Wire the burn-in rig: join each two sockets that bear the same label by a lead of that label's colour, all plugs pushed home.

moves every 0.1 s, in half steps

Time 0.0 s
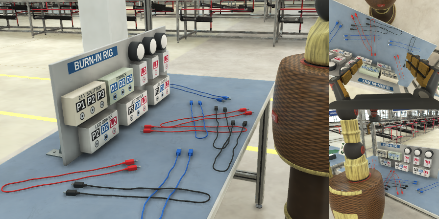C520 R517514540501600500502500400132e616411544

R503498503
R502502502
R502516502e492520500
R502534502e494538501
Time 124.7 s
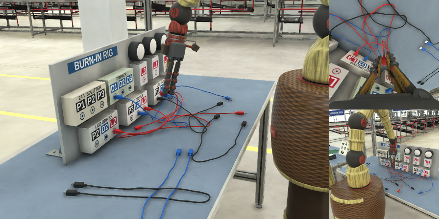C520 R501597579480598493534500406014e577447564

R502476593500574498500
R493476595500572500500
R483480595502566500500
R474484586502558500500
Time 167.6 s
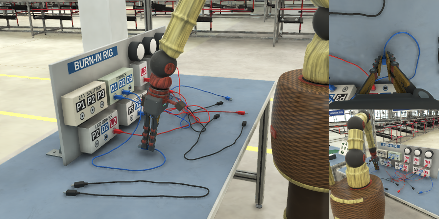C520 R487627525481598508462500407014e556471531

R520496494
hold
R504498501
hold
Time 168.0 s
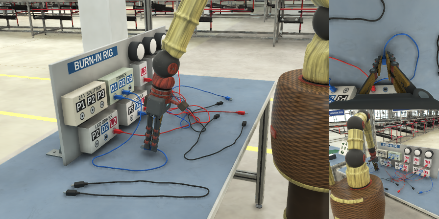C520 R488627525481598508462500407014e557470530

hold
hold
R502478502
R497458503
R493438505
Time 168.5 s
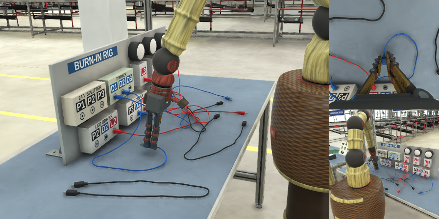C520 R488624525481598508462500407014e559468531

R492432506
R481428512
R467432517500498500500
R448452523
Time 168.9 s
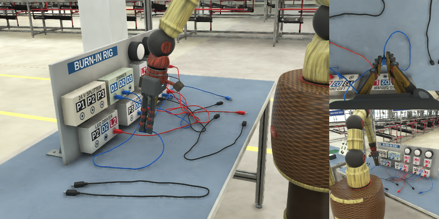C520 R484610527481598508463500407014e563461533

R432474528
R425492532
R425500532500498502500
R437518527
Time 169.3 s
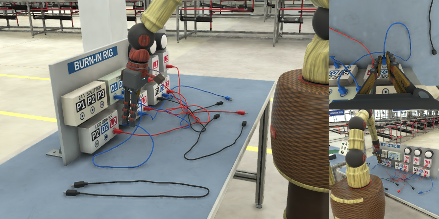C520 R469608532482598507464500407014e556465536

R452538522
R473554512
R488558506
R499550504
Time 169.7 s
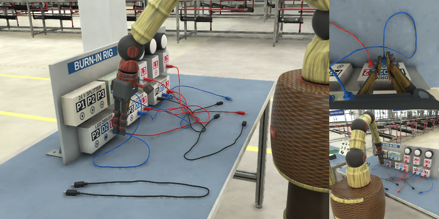C520 R461618535481598507464500407014e548474537

R499536504
R495518505
R492504506
R492496506
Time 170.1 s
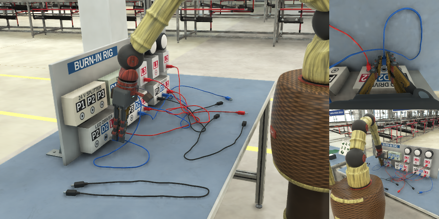C520 R460624536480598507464500407014e546478537

R495496505
R497496503
hold
R500496502
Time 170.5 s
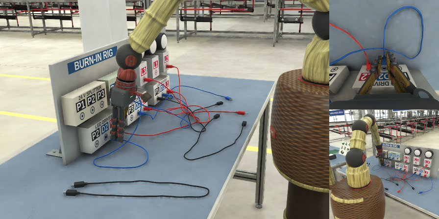C520 R459624536481598507464500407014e545479538

hold
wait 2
R502496502
R499496504
R495498505
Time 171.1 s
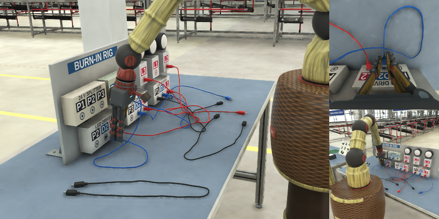C520 R458624537481598507464500407014e545479538

R494498507500500498500
R492498506
R492496506
R492498506
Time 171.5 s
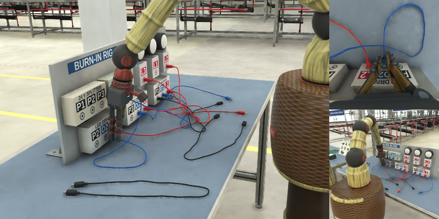C520 R456624538482598508464500407014e544481538

R492496506
R490496506
R488496506
R486496507500500502500
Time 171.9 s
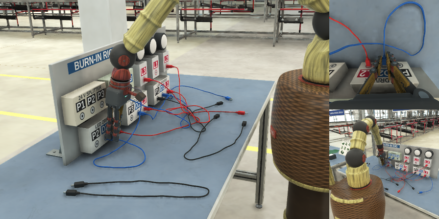C520 R455624538482598507464500407014e543482539

R486496507
R484496509
R481494510501500504500
R481494510
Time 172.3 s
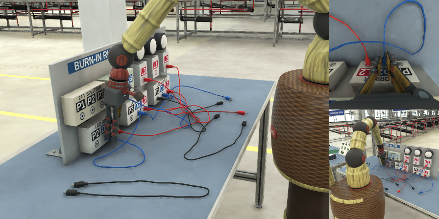C520 R454624539482598507464500407014e542483539

R479494512501500506500
R475494513
R470494514502500509500
R470492514
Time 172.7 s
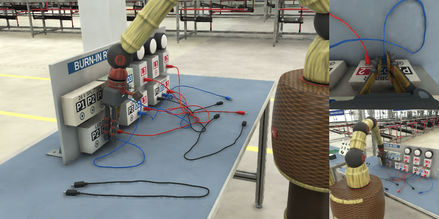C520 R453624539482598507464500407014e541484540

R468492515504500511500
R464490516
R500498502500500500500
hold
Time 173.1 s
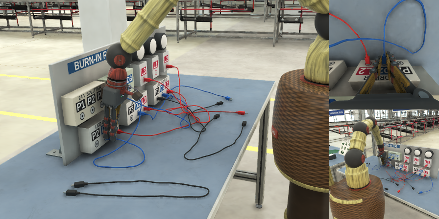C520 R452624539483598507464500407014e541485540

hold
hold
hold
hold
R504496501500500500500
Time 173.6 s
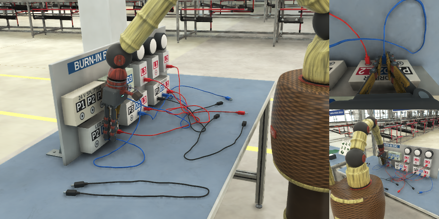C520 R452624539483598507464500407014e541484540

hold
R504496501
hold
R504496501500500500516
hold
R502498500500500502500
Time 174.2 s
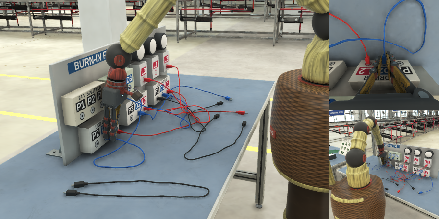C520 R452624539483598507464501407014e542483539

hold
hold
hold
hold
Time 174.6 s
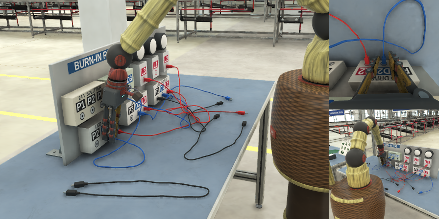C520 R452624539482598507464500407030e542483539

hold
R503496503
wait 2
R504496501
hold
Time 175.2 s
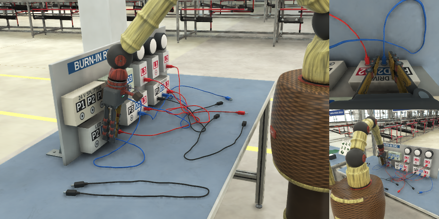C520 R453624539483598507464500407030e542483539

R507488497
R510474494
R508460473500498500500
R504454448500494500500
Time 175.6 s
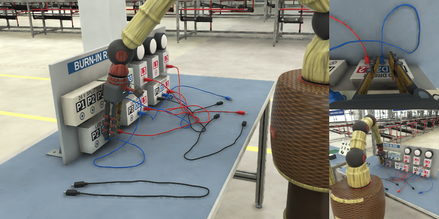C520 R454619535482598507465500406030e544480538

R492462416500492500500
R480474397500490500500
R470486387500490500500
R466490386500488502500
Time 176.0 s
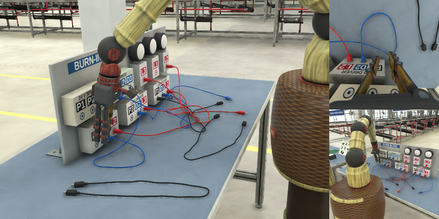C520 R449615514482598506472501404030e544480528

R466492386500488502500
R468492386500488502500
R466490386498488502500
R466490386498488502500
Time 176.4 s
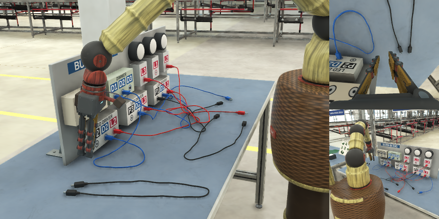C520 R442614490481598505480501402030e541488516

R467492392497488503500
R469496399499490504500
R476504415500490502500
R481510430498488502500
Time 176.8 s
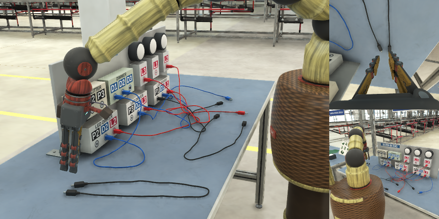C520 R435615470480598504487501401030e538500506

R487514456498490502500
R495514478500492502500
R499510494500494502500
R502506500
